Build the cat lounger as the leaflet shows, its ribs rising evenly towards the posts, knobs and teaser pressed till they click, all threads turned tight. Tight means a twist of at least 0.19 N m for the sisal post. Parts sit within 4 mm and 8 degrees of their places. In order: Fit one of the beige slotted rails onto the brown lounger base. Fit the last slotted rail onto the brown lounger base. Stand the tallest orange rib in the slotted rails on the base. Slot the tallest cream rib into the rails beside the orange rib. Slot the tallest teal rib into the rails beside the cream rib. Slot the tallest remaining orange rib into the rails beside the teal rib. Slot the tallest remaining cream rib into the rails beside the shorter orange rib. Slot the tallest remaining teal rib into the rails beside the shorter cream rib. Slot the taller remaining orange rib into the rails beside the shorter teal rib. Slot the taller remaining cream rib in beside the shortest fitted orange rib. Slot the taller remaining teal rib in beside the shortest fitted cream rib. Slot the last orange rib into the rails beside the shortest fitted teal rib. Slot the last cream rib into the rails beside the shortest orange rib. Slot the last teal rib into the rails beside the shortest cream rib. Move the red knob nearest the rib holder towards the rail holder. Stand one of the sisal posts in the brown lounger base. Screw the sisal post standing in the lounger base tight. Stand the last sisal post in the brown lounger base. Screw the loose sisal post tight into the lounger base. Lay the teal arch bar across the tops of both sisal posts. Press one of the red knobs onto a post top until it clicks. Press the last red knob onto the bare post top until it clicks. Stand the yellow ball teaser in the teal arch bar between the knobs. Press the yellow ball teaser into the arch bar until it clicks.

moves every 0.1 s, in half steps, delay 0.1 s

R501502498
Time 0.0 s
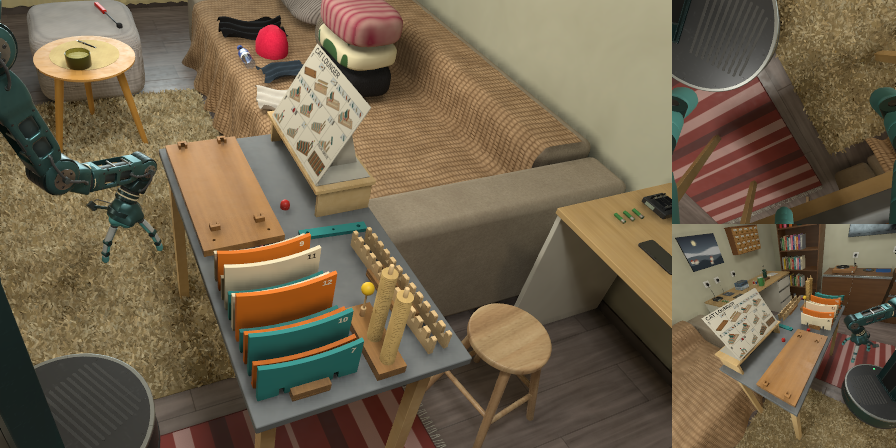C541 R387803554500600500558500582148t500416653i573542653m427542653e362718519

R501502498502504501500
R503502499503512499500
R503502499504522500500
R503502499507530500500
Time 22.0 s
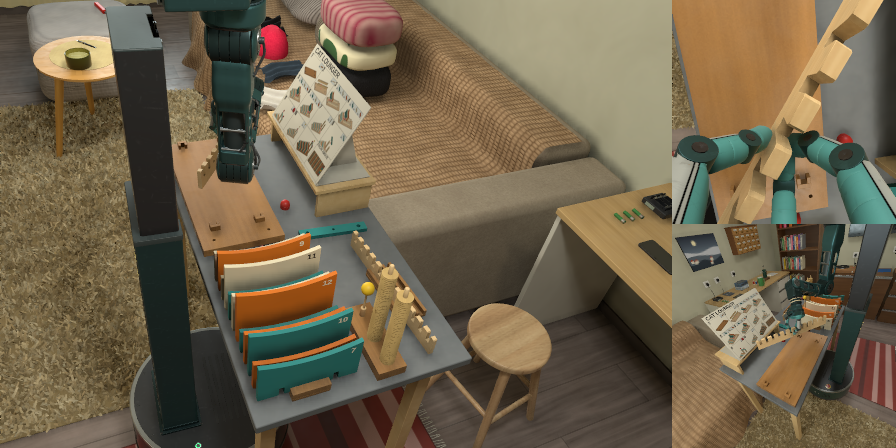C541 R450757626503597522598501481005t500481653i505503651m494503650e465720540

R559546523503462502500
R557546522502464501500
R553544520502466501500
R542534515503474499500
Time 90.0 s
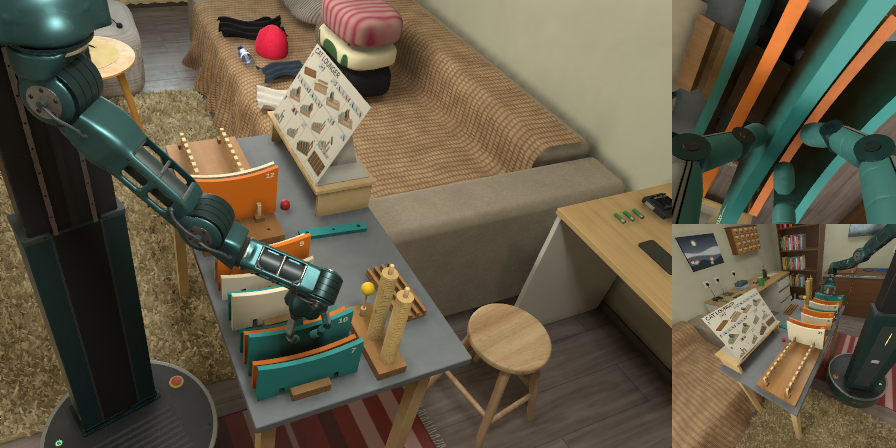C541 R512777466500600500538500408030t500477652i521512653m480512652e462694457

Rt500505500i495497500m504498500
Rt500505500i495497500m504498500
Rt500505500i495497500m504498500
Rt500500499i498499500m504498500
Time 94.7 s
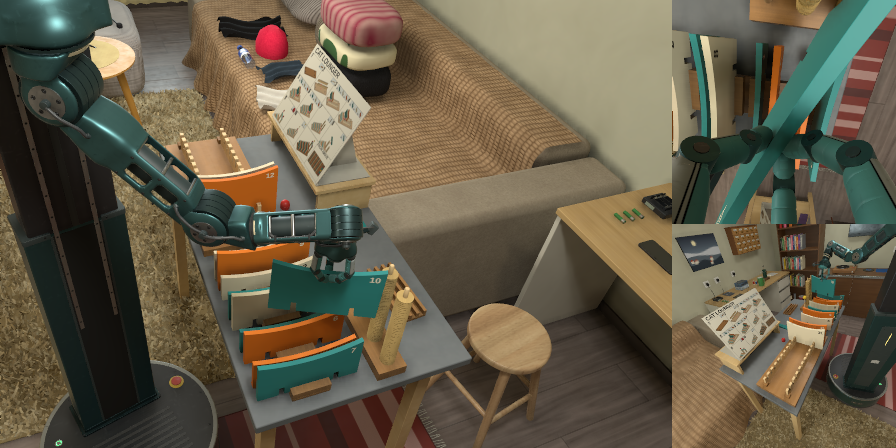C541 R521739477497600502499502400005t500481653i506504648m495503651e463694460

R427496578494504494500
R431498582496500495500
R438496586498494496500
R446494589499490495500
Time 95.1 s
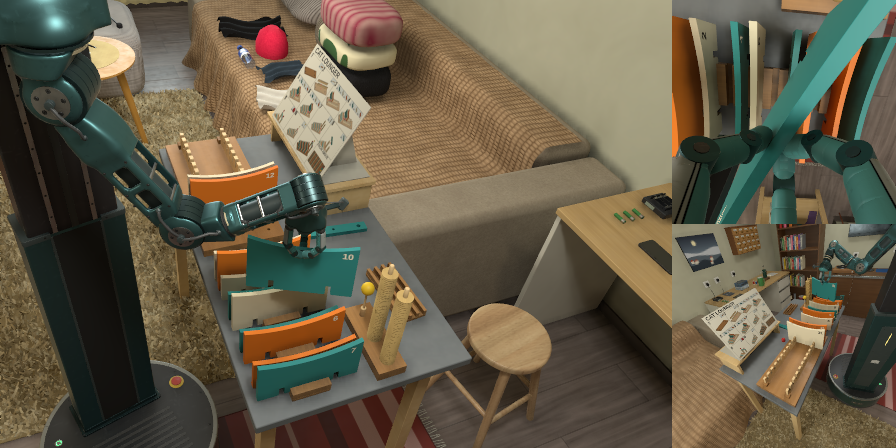C541 R506737494500600498497498400005t500481653i506504648m495503651e449706469

R449494591500490493500
R452492594500488493500
R454490598501486494500
R460488600503484495500
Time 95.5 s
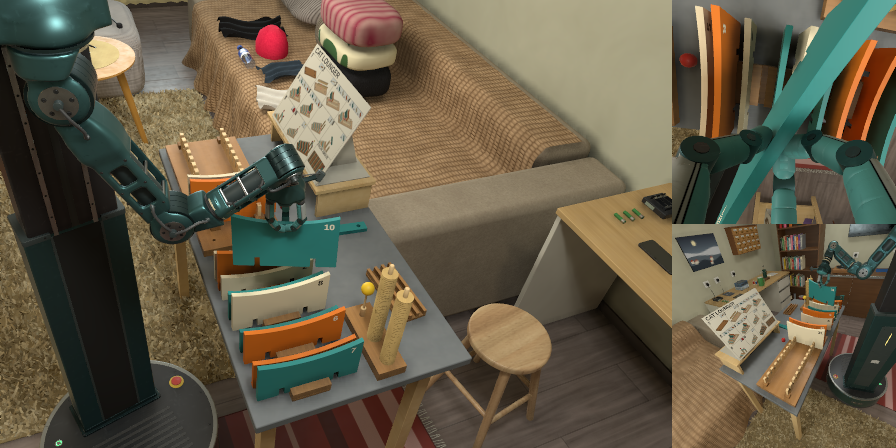C541 R495736513506600497505497400005t500481653i506504648m495503651e441711477

R465486600502482497500
R469484600502478497500
R471484601501474498500
R474486596502470501500
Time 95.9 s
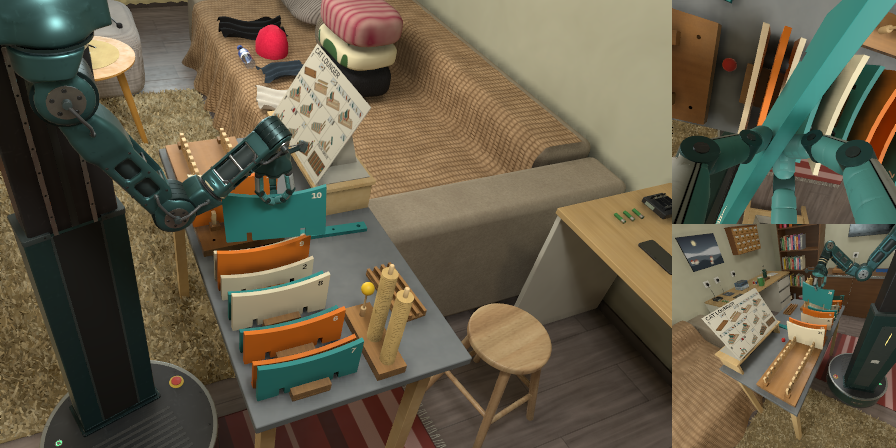C541 R487733534509600499519497402005t500481653i506504648m495503651e438710486

R479486587502466504500
R485490570503464506500
R492494549501464510500
R497500528498468511500
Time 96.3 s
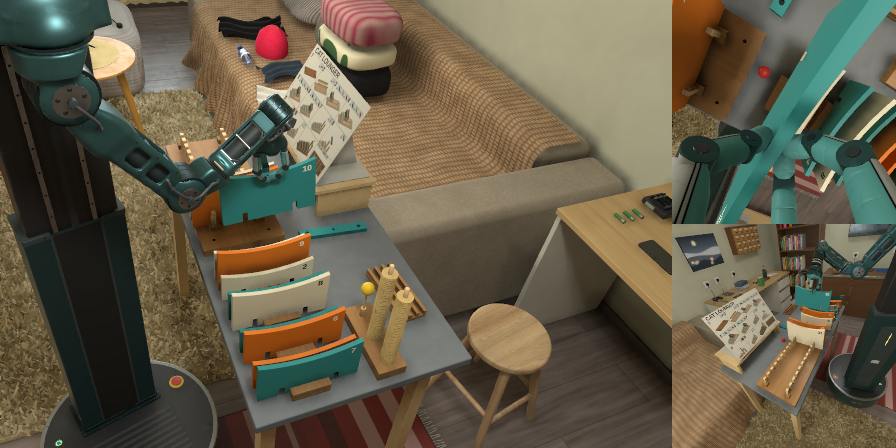C541 R483730552506600501542499409005t500481653i506504648m495503651e442705496

R501502514499476509500
R501504505500486504500
R501502498501494503500
hold
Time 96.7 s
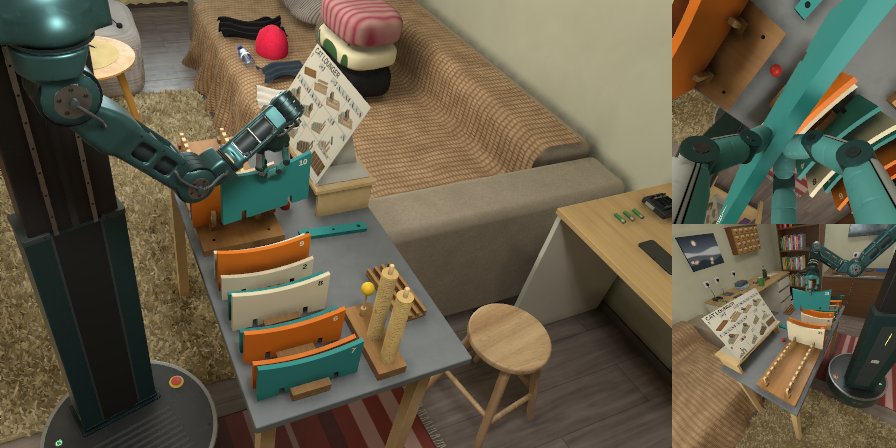C541 R482731555501600500555500416005t500481653i506504648m495503651e446701500

hold
hold
hold
B500500499
B500500489
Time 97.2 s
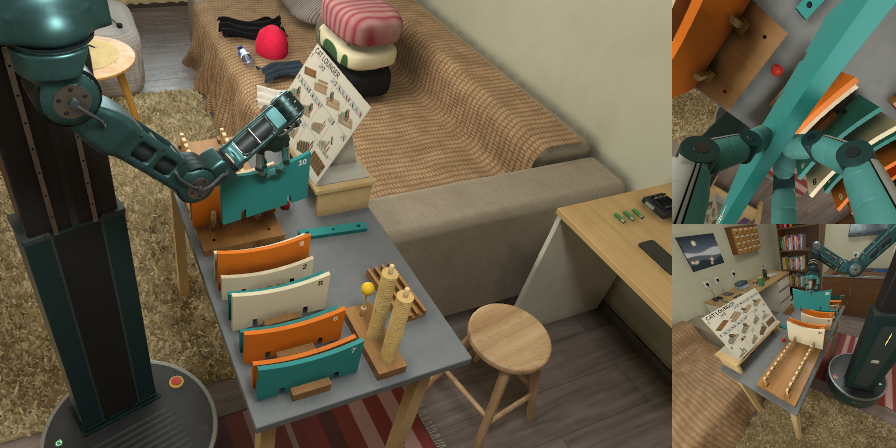C541 R482731555500600501555501416005t500481653i506504648m495503651e446701500

B500500473
B500500459
R503500495 B500500457
B500500469
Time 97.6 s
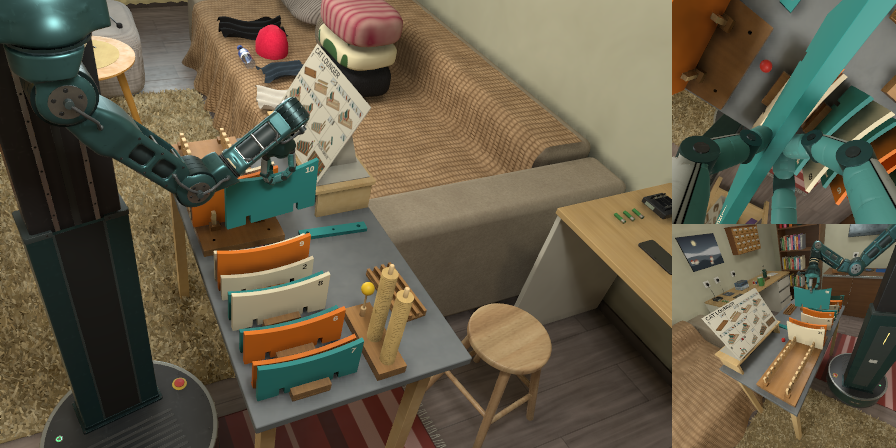C541 R487731547500600501548501412005t500481653i506504648m495503651e447701496

B498500486
R499500502 B489500495
B475500493
B461501486
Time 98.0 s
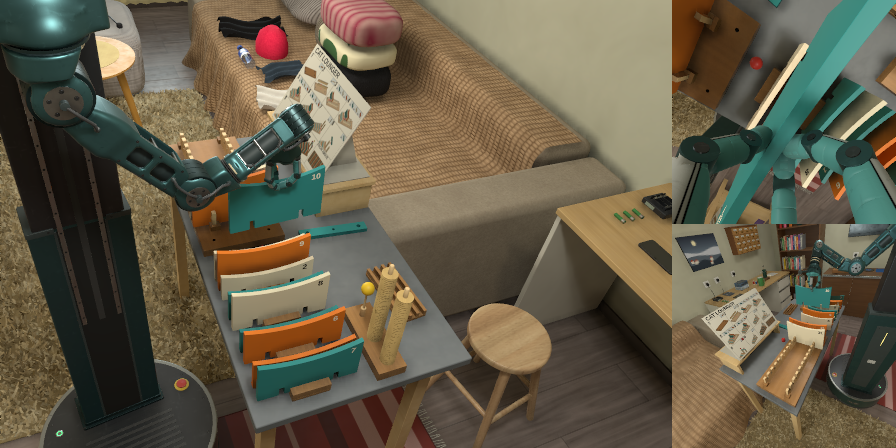C541 R489731544500600502544501410005t500481653i506504648m495503651e447701494

R496500507 B449501481
B441501478
B436501478
B436502475
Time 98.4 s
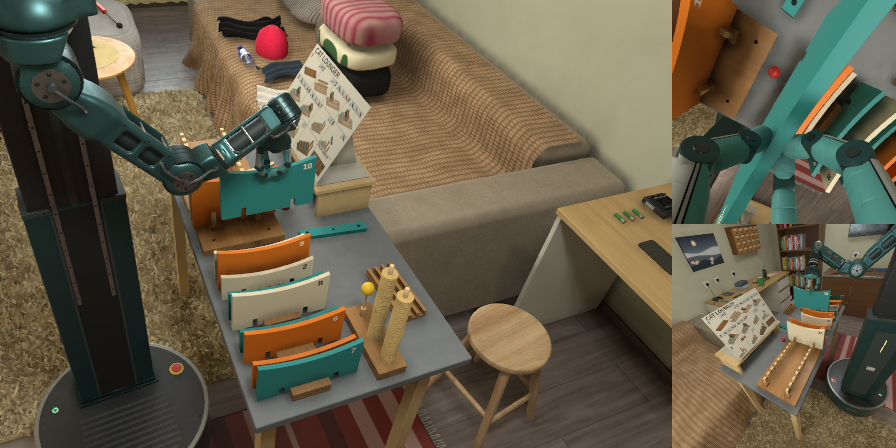C541 R482730556500600502539502408005t500481653i506504648m495503651e437701509

R492502521 B440502475
B448501482
B459501486
B473500490
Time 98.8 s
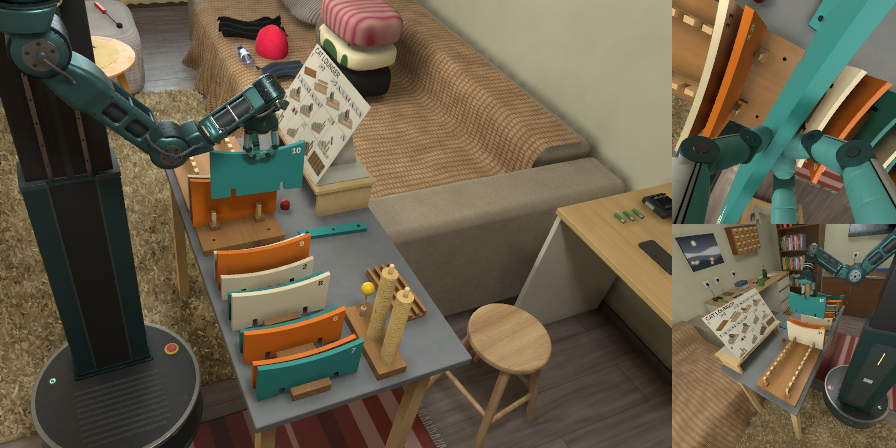C541 R473730575501600500533500406005t500481653i506504648m495503651e426701528

R509500480502500501500 B488500495
hold
hold
hold
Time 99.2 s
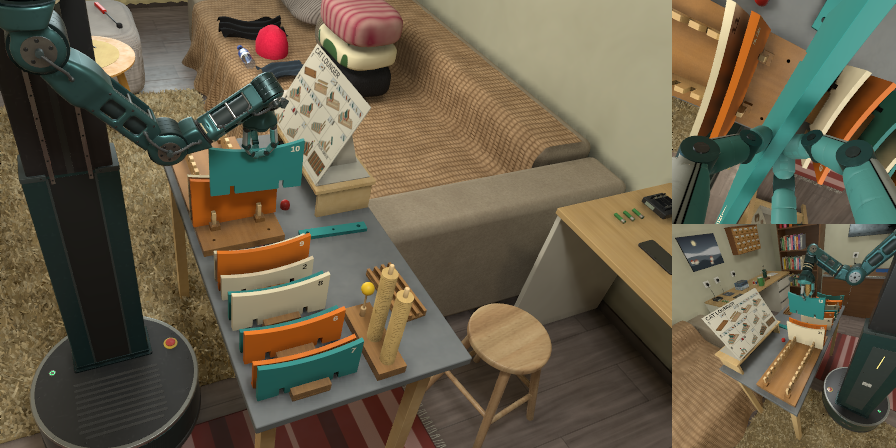C541 R474731576500600501532500405005t500481653i506504648m495503651e424701534

hold
hold
hold
R502502497
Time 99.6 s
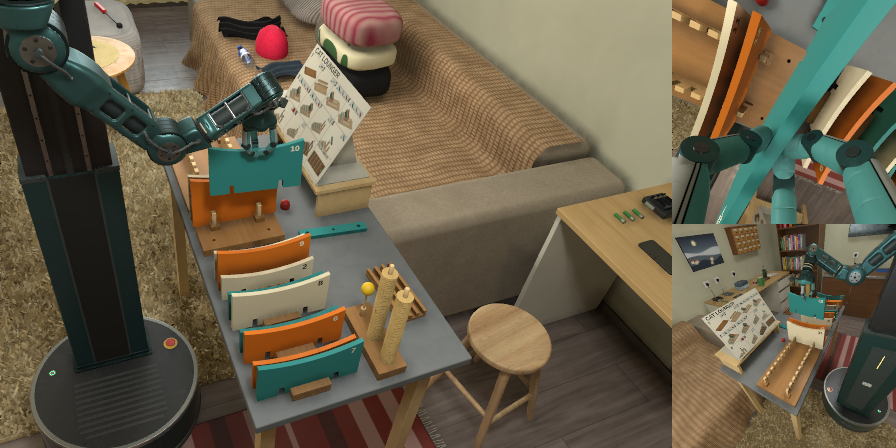C541 R473730576500600501532500405005t500481653i506504648m495503651e424701534

hold
hold
hold
R493492512
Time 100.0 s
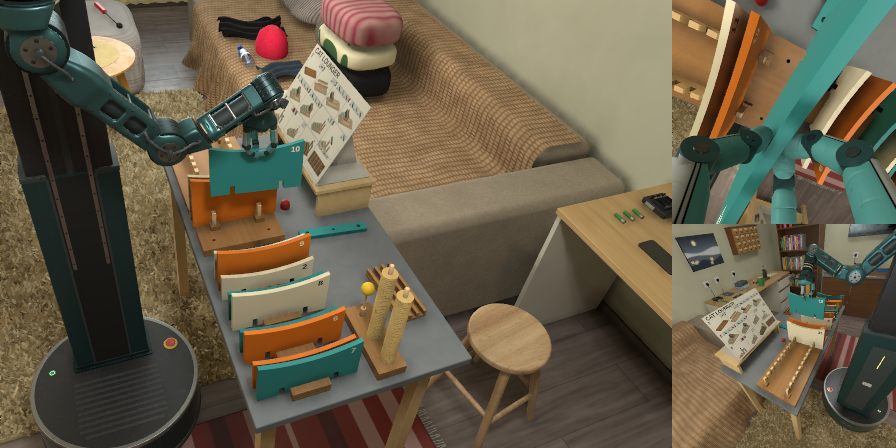C541 R473731576500600501532500405005t500481653i506504648m495503651e424701534

R487484530500498500500
R476472553501496498500
R463466571502496497500
R448472585504494498500
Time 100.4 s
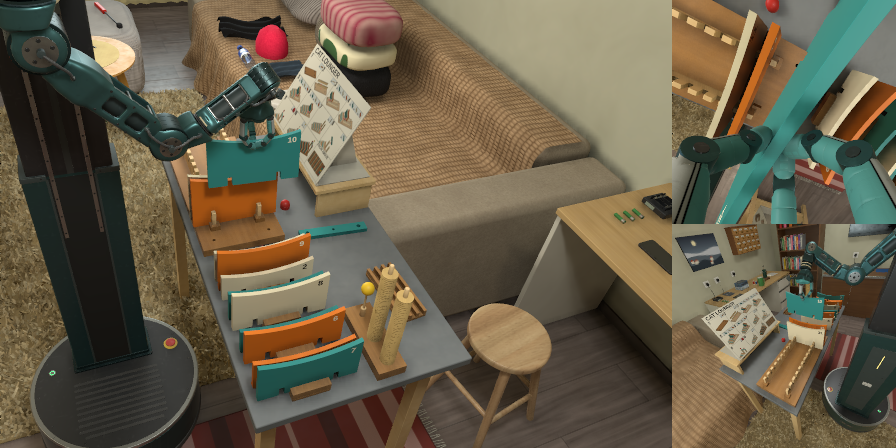C541 R470727584501600501534500406005t500481653i506504648m495503651e423700537

R439490587505494499500
R436520578503494502500
R439546564501496503500
R452574542498496503500
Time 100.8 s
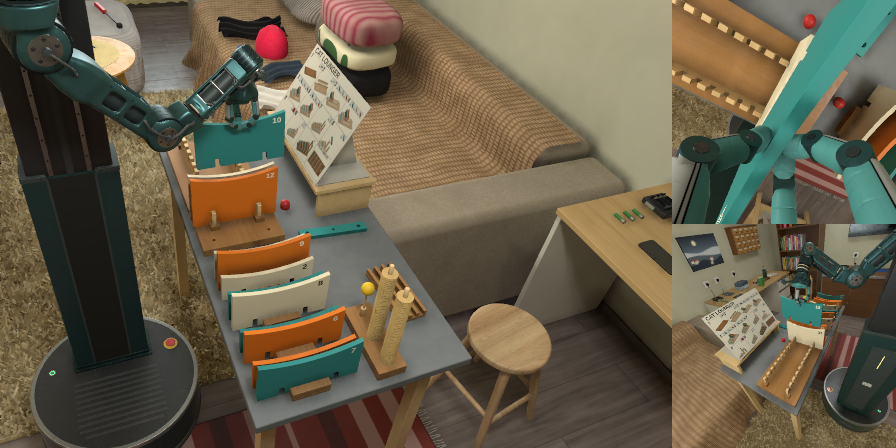C541 R457727601501600503537502407005t500481653i506504648m495503651e418700545

R466592522497498501500
R481602505
R492600498498500499500
R499578495
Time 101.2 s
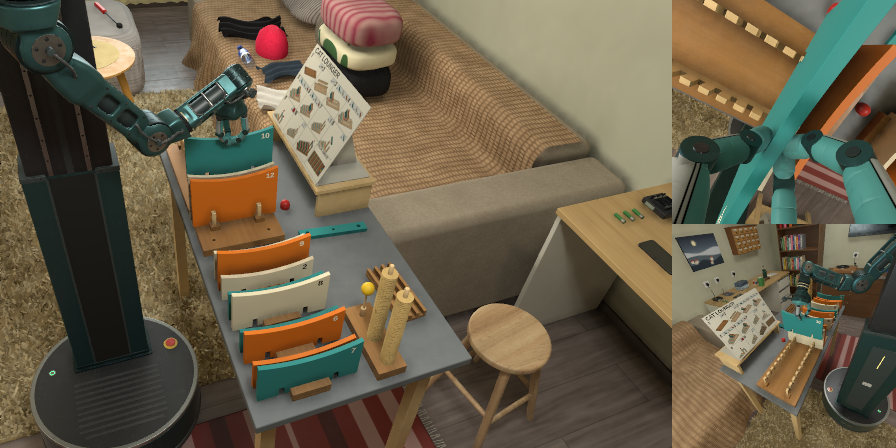C541 R451746606500600500538500408005t500481653i506504648m495503651e411704546

R499552497
R501526498
hold
hold
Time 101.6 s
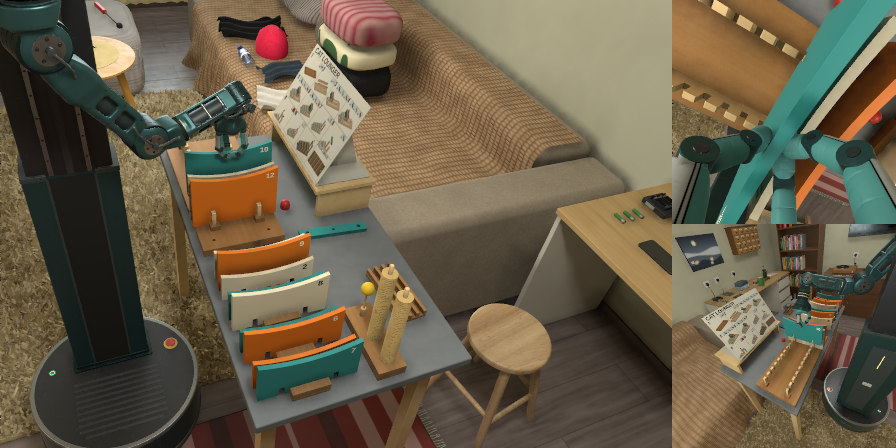C541 R451756605501600499538499408005t500481653i506504648m495503651e409706544

hold
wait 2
R498498499
hold
hold
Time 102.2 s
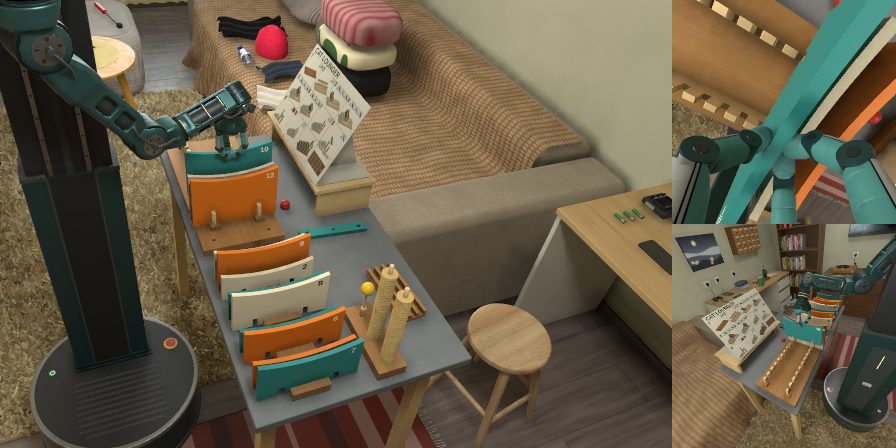C541 R451755605501600500538499408005t500481653i506504648m495503651e409706544

hold
R500502496503498502500
R500506496508498502500
R500512496
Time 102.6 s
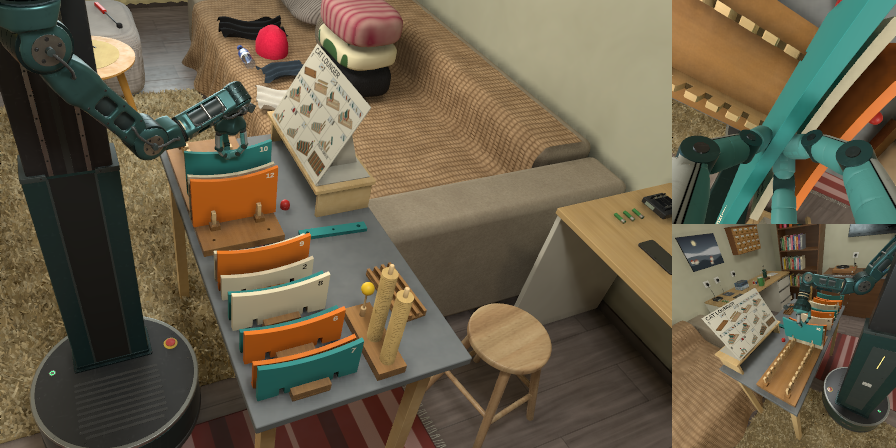C541 R450755605500600501539501408005t500481653i506504648m495503651e409706544

R500518496503500502500
R500522496
R501524498
R501528498
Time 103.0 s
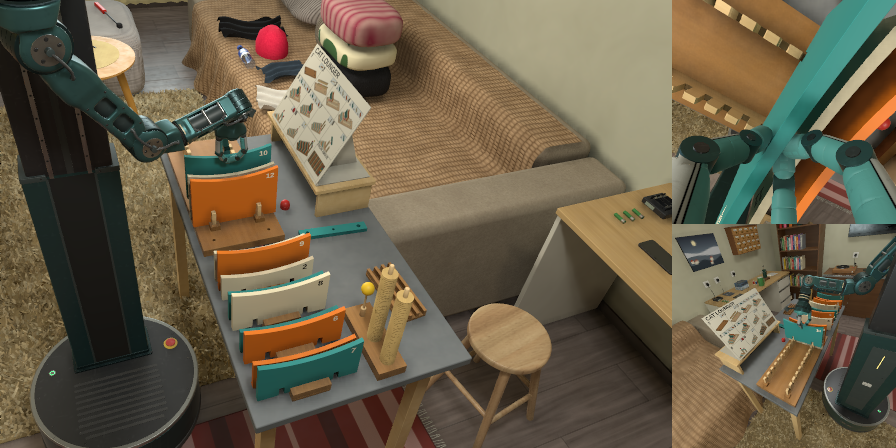C541 R450759605499600503539503408005t500481653i506504648m495503651e409707543

R501530498
R501528498
R501526498
R499528497498500499500
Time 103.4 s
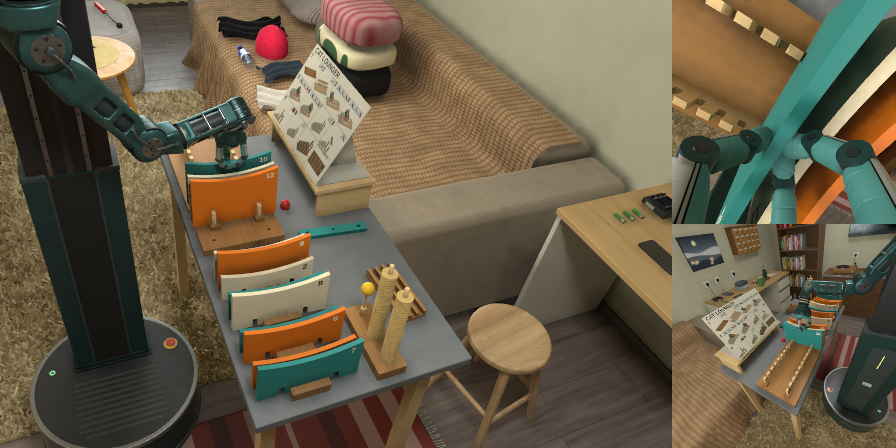C541 R451765605499600503539503408005t500481653i506504648m495503651e409707543

R501532498
R500528500
R501520498
R501510498
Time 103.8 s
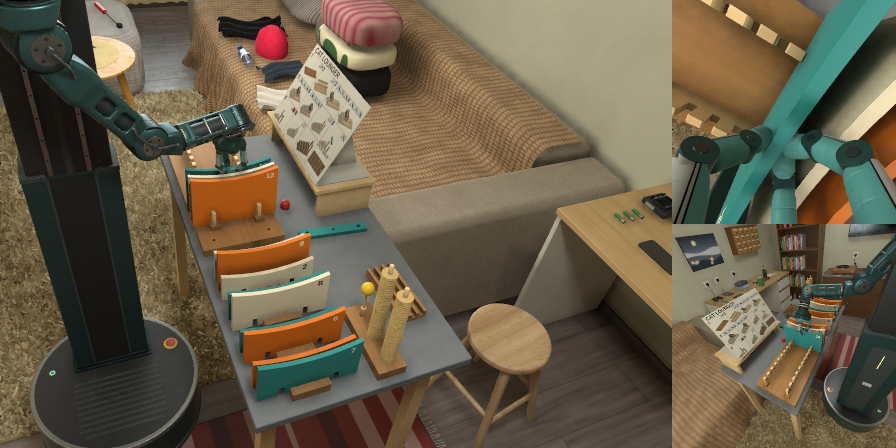C541 R450771605499600502539502408005t500481653i506504648m495503651e409706543

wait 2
R501502498
Rt500518491i490494494m515491488
Rt500507497i502501501m500500497
Rt500500499i511506504m489506501
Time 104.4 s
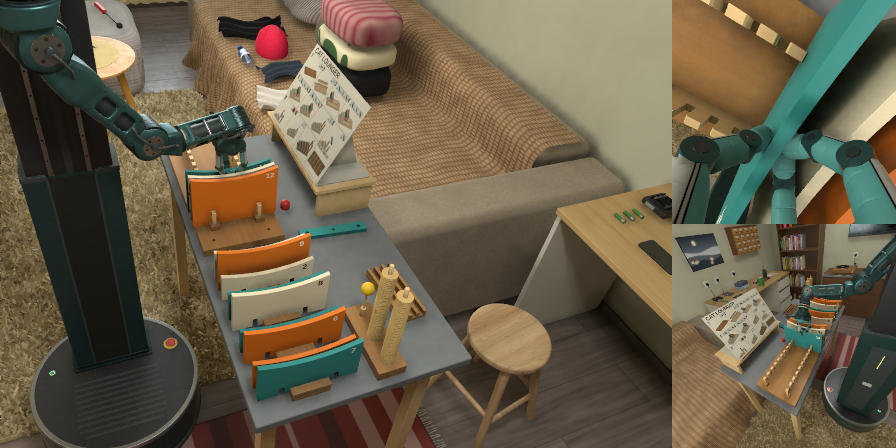C541 R450772605499600502539502408005t500480653i506504648m494503651e409706543

Rt500499499i512507504m487507501
Ri512507504m487507502
Ri509505503m493504501
Ri507504502m495503501
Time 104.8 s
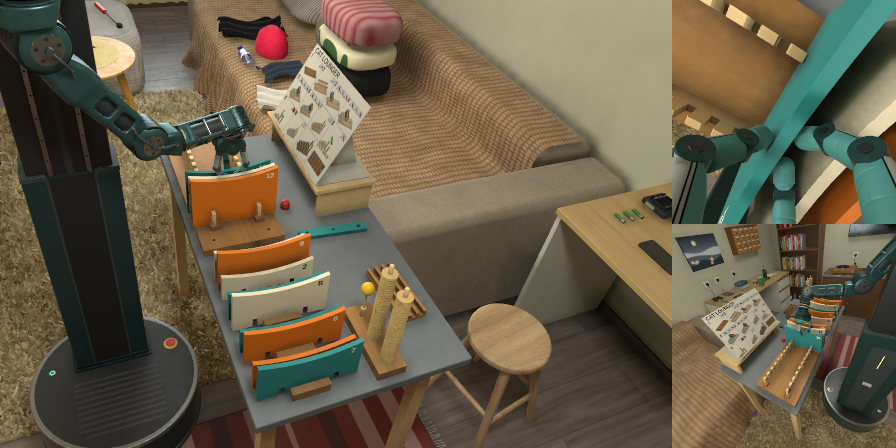C541 R450772606499600503539502408024t500479652i517510652m483510652e409706544

hold
R502498497
R501490498i502501501
R501474498m499500501
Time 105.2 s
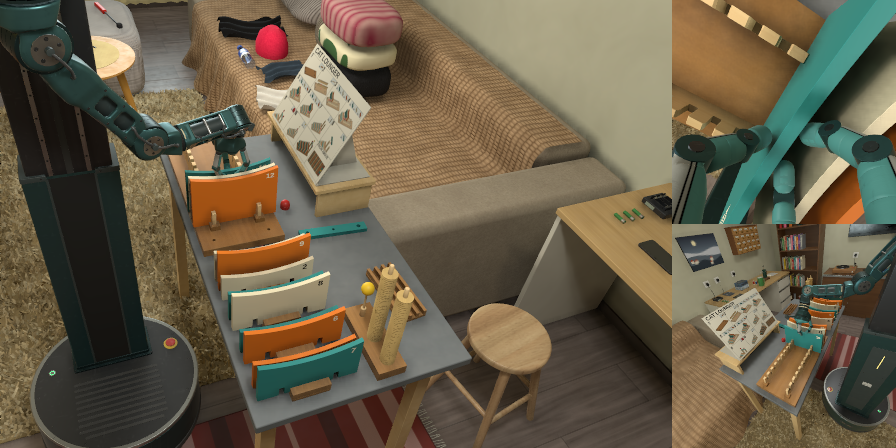C541 R450771606500600502539502408029t500479652i521512653m480512652e409706544

R499460497t500495500i504502500m497502500
R501458494i502501499m499501500
R505466484i500500499
R516466461498500499500i498499499
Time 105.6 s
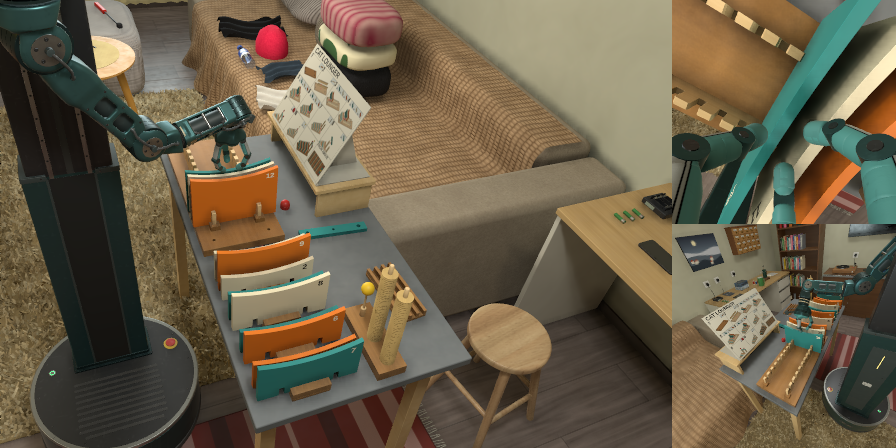C541 R450763605500600503539502408035t500475652i524514653m478513653e409707543

R528462437
R540462417497500501500
R545468404497500501500
R549484397497502501500
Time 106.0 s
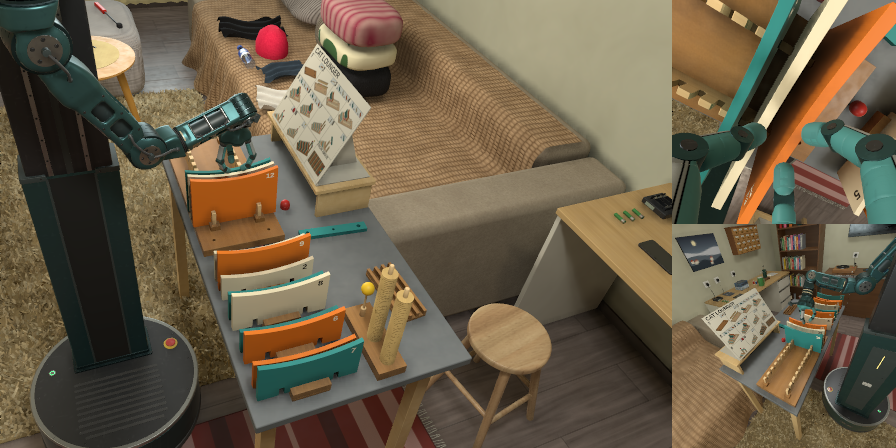C541 R456755592500600502539501408034t500474652i522513652m478513653e409708538

R551500393
R551510393
R548514394
R548520394
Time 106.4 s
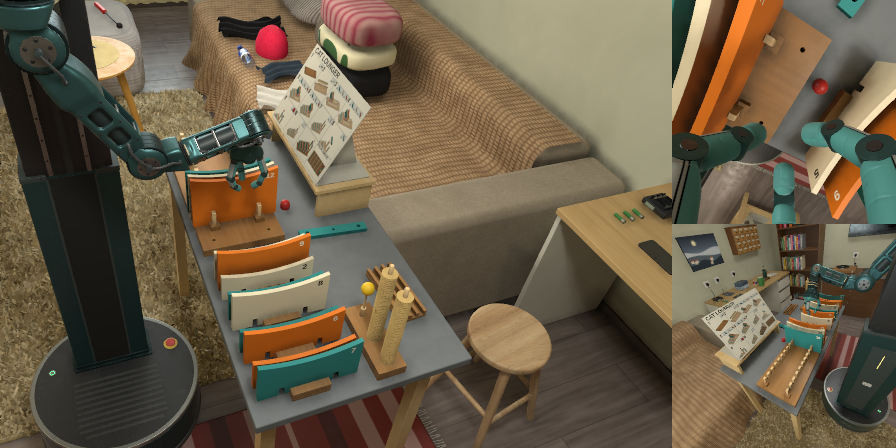C541 R466755570500600501538501408034t500474652i522513652m478513653e413709529

R547526396
R546536397
R546544402
R545550408
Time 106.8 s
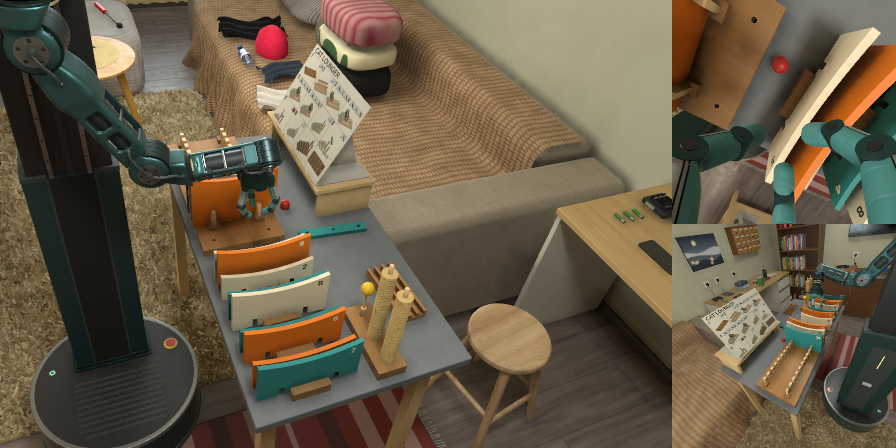C541 R476760549500600501539501408034t500474652i522513652m478513653e418708521

R542550416
R530544437
R520532458
R511518481
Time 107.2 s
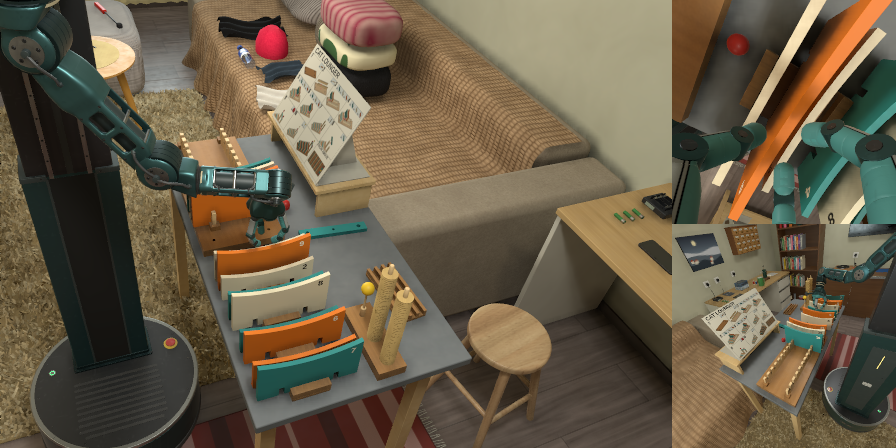C541 R483769534499600501539501408034t500474652i522513652m478513653e425703514

R505508491
hold
hold
hold
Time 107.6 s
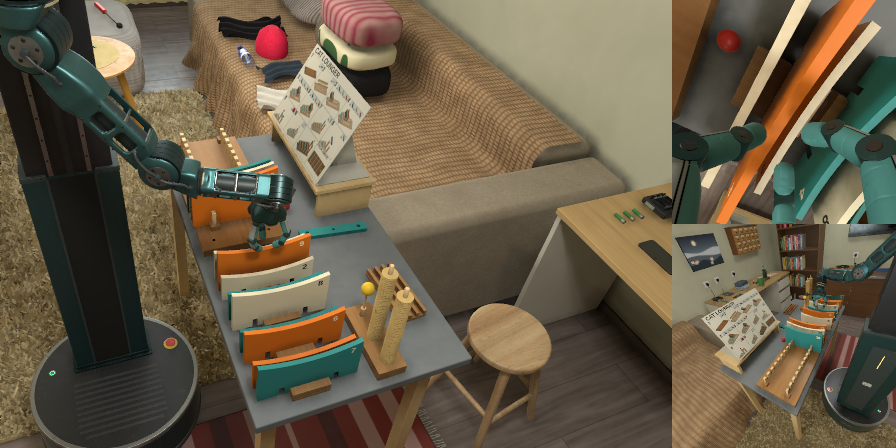C541 R484771532500600500539500408034t500474652i522513652m478513653e426702513

hold
R503506499
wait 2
R503502499
hold
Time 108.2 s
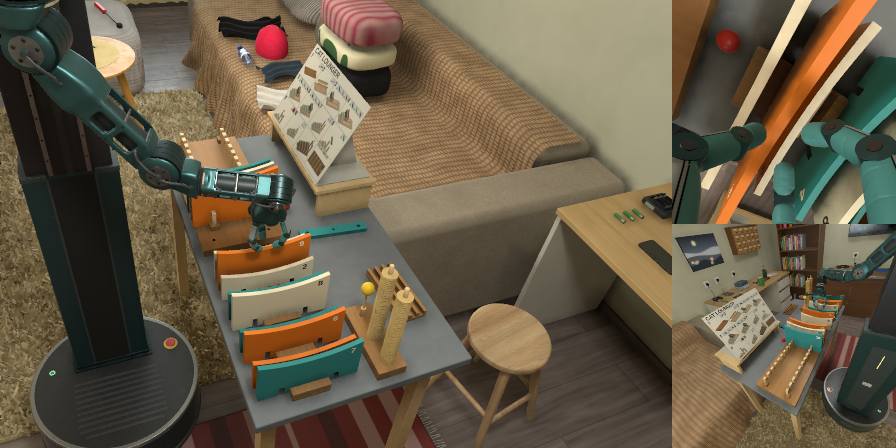C541 R484771533500600500539500408034t500474652i522513652m478513653e427702513

R503504499
R501514498500502500500
R503526499498502499500
R503534499
R503534499
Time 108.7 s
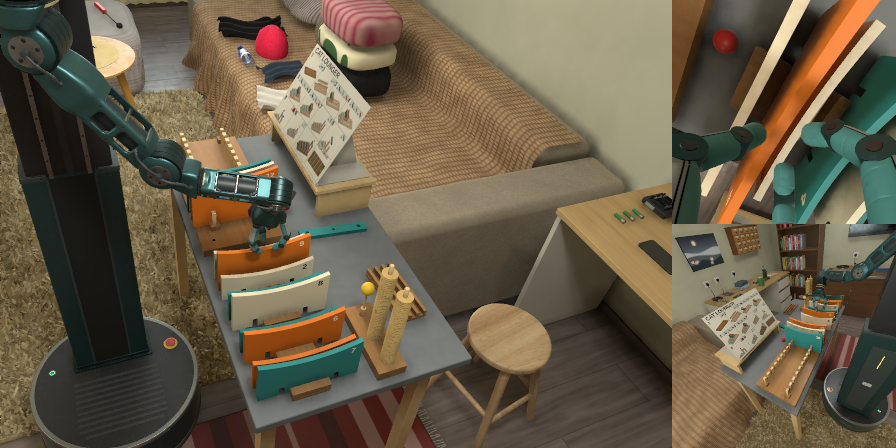C541 R484774533500600500538500407034t500474652i522513652m478513653e427702514

R502532497
R502526497
R502516497
hold
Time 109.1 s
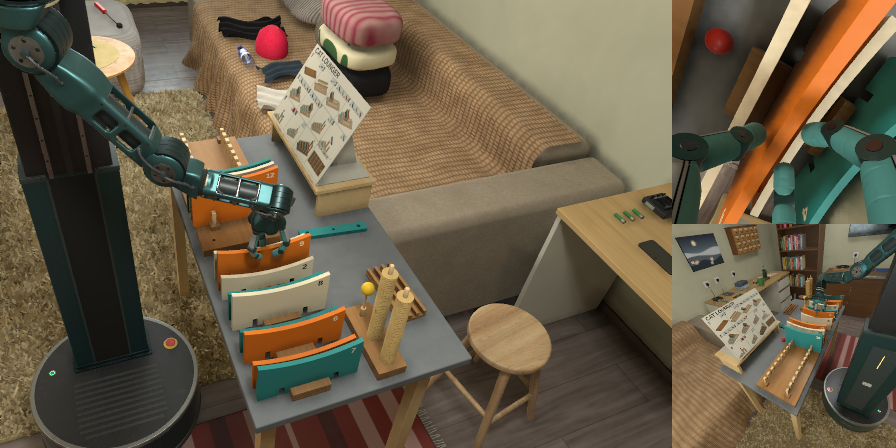C541 R484779533500600500538499407034t500474652i522513652m478513653e429700514

hold
Rt500502500i498499500m503498500
Rt500504500i496498500m505497500
Rt500504500i496498500
Rt500504500i496498500m505497500
Rt500504500i496498500m505497500
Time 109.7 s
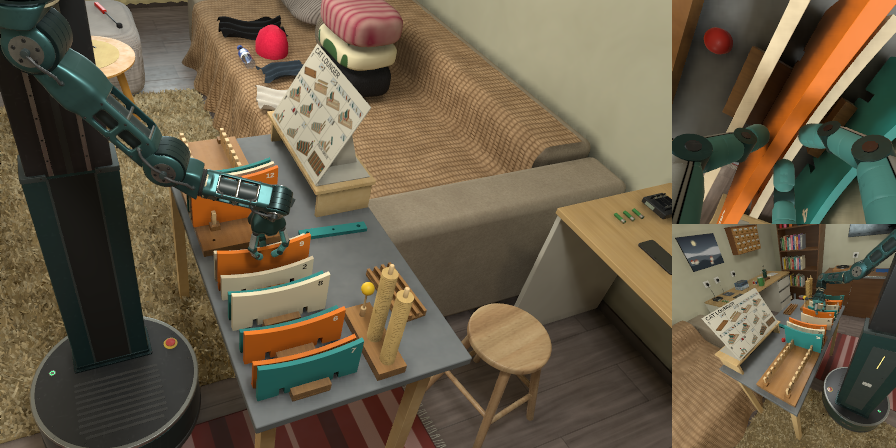C541 R484779533500600500538499407027t500478652i519511652m482511653e429700514

Rt500504500i496498500m505497500
Rt500504500i496498500m505497499
Rt500499500i496498500m505497499
Ri496497500m506497499
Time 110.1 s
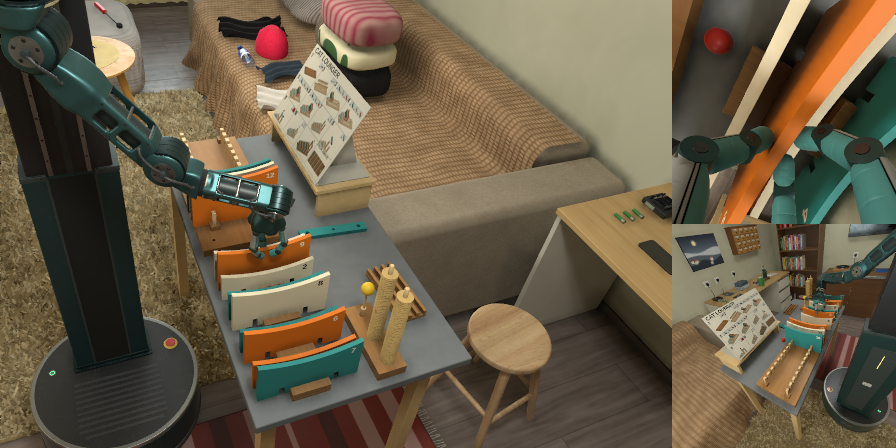C541 R484779533500600500538499407017t500482653i515509652m486508653e429700514

Ri495497500
Ri495497500m505497500
Ri495497500m505497500
Ri495497500m505497500
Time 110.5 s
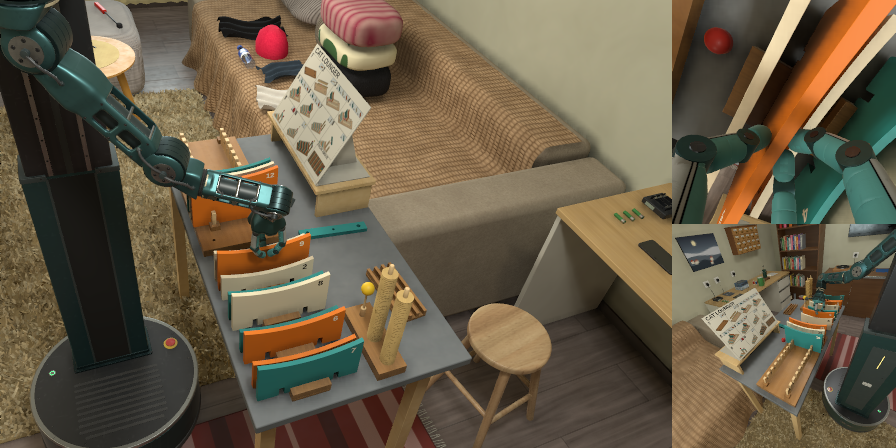C541 R484779533500600500538499407012t500479653i510506653m491505653e429700514

Rt500509496i491495494m510494493
Rt500517492i483490487m518489486
Rt500524488i476486479m525485479
Rm523486481
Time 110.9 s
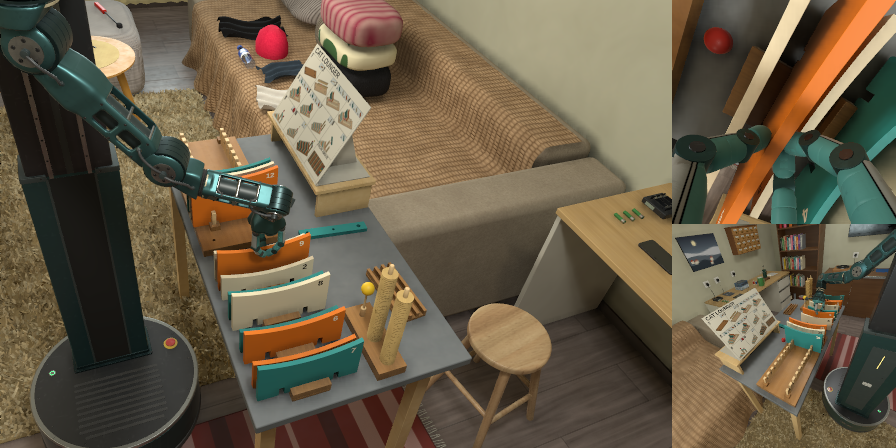C541 R484780533500600500538499407006t500480652i506504652m494503652e429700514

Rm523486481
Ri480488484
hold
hold
R503488499
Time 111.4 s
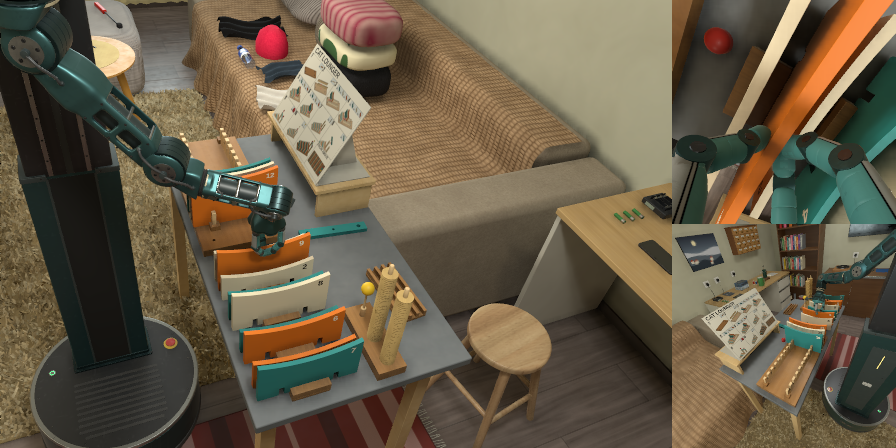C541 R484780533500600500538500407002t500480652i504502650m496502651e429700514

R504470498
R504454498
R504446498
R508434502
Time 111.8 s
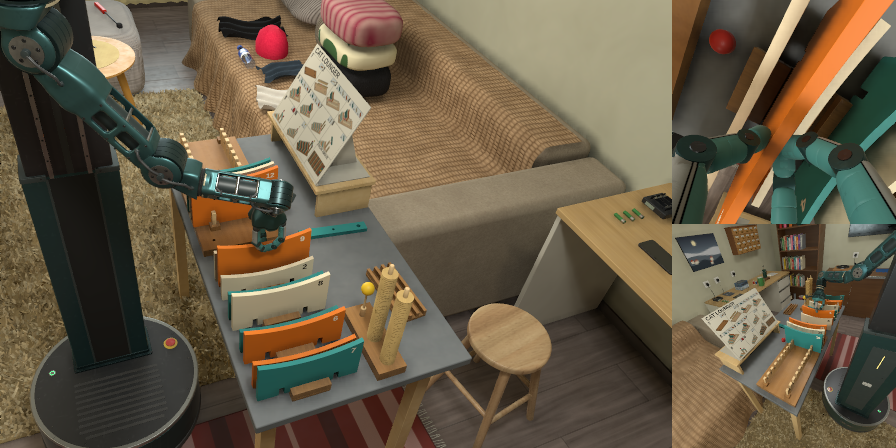C541 R484774533500600500538500407002t500480652i504502650m496502651e427702514

R517422507502500501500t500523488
R531410518504500500500
R544406528504502500500
R547406542504504500500
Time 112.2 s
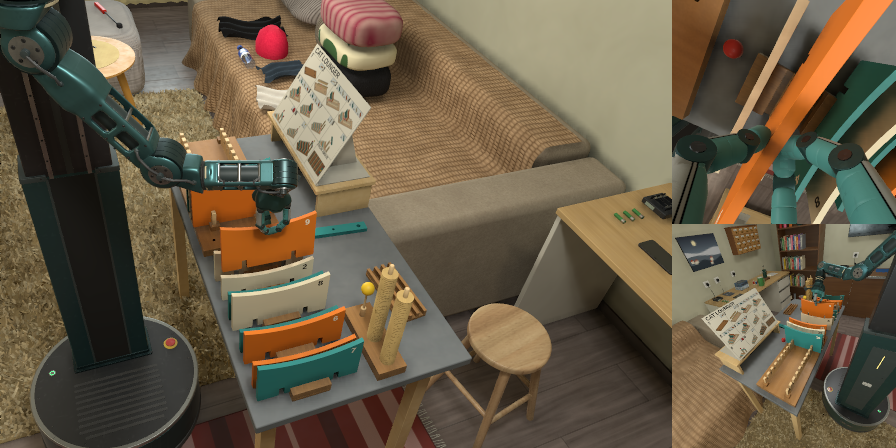C541 R487758534501600501538501407002t500480653i504502650m496502651e428701514

R543412553504504500500
R529420568504504498500
R513428580502504497500
R490440589501504498500
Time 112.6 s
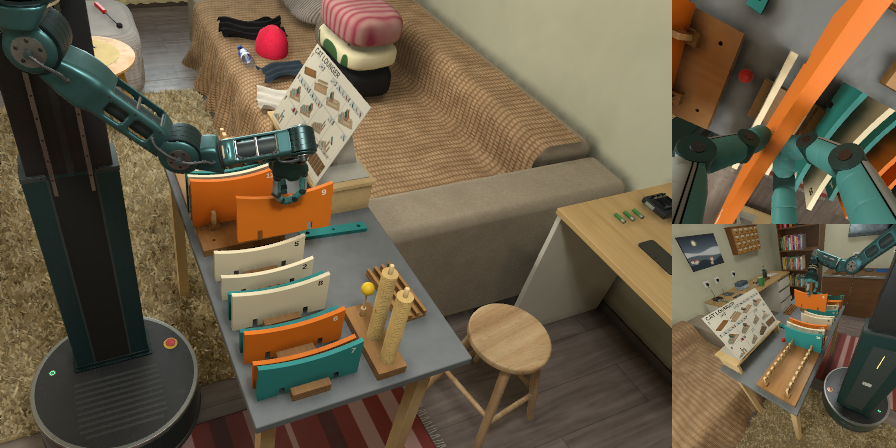C541 R496740545501600503535503406002t500480653i504502650m496502651e437693519

R470450594498504499500
R454462594
R445470593498502499500
R437478588497500501500
